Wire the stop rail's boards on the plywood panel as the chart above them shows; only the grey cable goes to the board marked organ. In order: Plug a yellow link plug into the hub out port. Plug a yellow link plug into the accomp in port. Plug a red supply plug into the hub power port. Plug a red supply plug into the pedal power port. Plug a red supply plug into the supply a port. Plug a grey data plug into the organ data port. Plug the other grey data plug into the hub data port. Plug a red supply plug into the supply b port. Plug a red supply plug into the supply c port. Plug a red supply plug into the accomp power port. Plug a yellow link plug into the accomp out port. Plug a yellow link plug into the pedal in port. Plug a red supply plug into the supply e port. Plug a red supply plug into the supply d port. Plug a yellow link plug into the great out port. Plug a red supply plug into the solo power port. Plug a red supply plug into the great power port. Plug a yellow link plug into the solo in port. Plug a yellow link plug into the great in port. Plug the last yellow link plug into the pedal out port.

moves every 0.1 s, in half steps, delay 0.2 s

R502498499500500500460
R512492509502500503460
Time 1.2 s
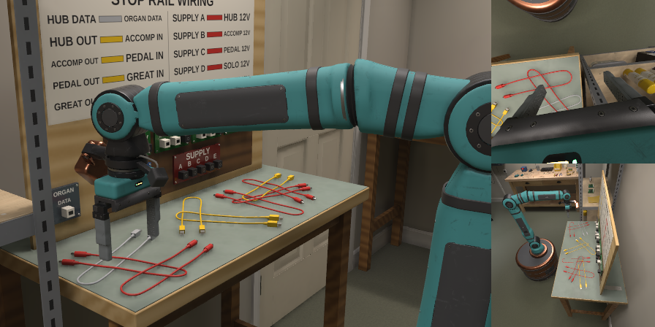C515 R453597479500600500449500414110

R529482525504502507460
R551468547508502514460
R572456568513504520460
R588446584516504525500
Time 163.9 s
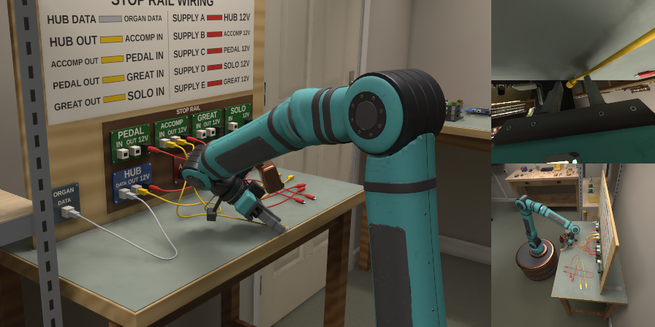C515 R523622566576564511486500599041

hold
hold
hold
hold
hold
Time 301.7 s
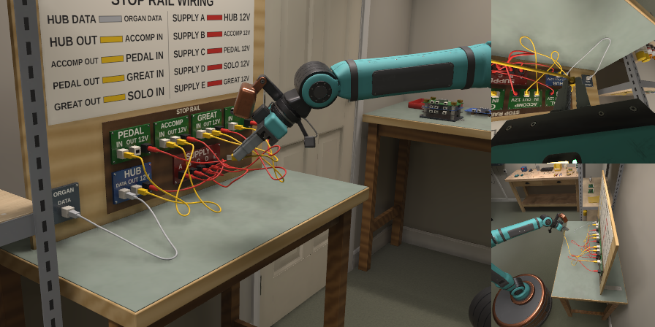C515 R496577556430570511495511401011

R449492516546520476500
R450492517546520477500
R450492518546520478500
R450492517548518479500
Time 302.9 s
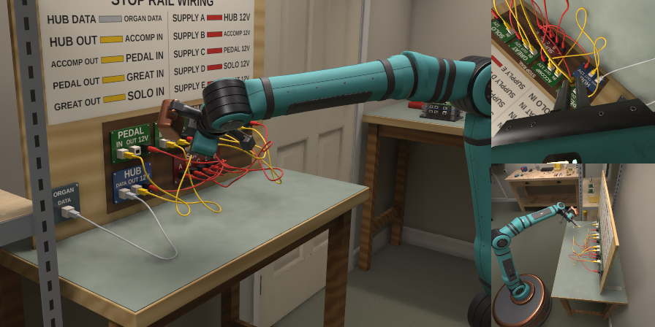C515 R471575564466554577486578439011

R452500524554508485500
R452502524554508485500
R452504523554506486500
R451508525552504487500
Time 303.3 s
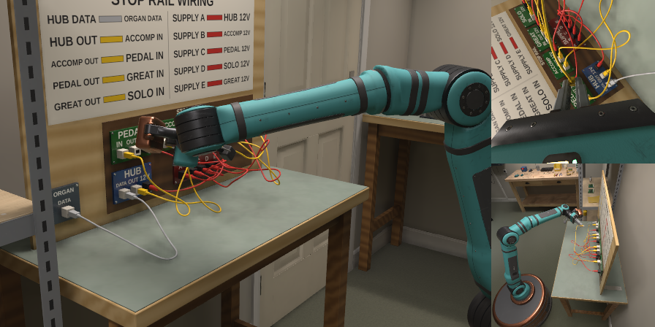C515 R463575568474533591491593464011

R449512528550502487500
R443522534541502489500
R438532538529502492500
R442534537
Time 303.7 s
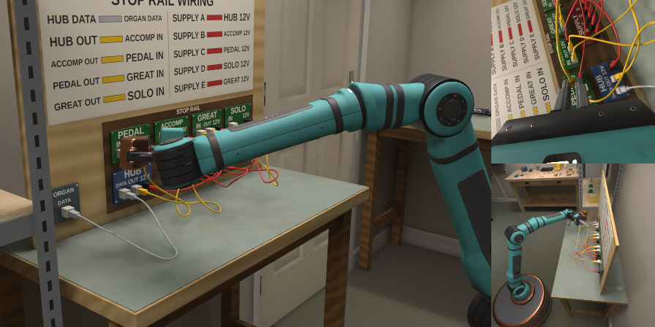C515 R455576571478509597497599490011

R454528532508500498500
R473516522
hold
hold
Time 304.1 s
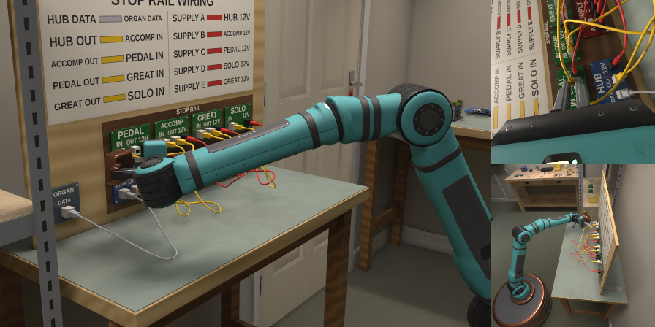C515 R447581577479500598500600500011

hold
hold
R490498507
R481496515501500502500
R475496520
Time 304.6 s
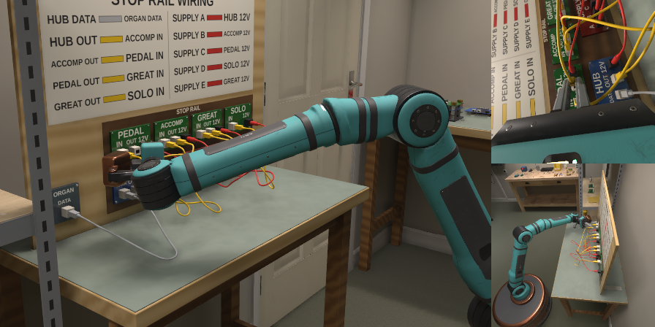C515 R445582578479500598500600500011

R478496520
R483498517
R485498514
R487498512
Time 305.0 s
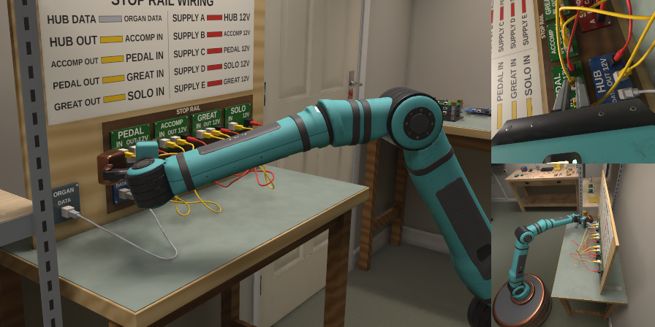C515 R442582580479499598499600501011

R486496512
R486498514500498500500
R484498516500496500500
R486498515
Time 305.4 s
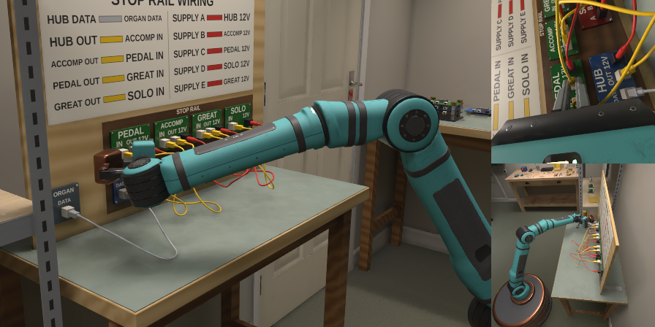C515 R440582582479499598499600501011

R484498515500494500500
hold
R488498513
R499498504500498500500
